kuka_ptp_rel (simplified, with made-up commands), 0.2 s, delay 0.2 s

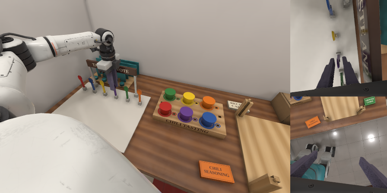R joints 156 55 -113 114 -44 106 -122, 299 -250 386, 0 0 -100, 0 -100 0, 128. L joints 92 80 -96 81 -89 87 -66, 423 557 97, -1 0 -100, 93 38 -1, 24. Torso joints 371. Base. Head 43 42. Camera 131 56 527, 54 50 -67, 68 -74 0

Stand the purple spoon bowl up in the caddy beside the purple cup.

L: PTP_REL {A1 -0.14, A2 -0.06, A3 -0.06, A4 -0.09, A5 0.02, A6 -0.19, A7 -0.03}
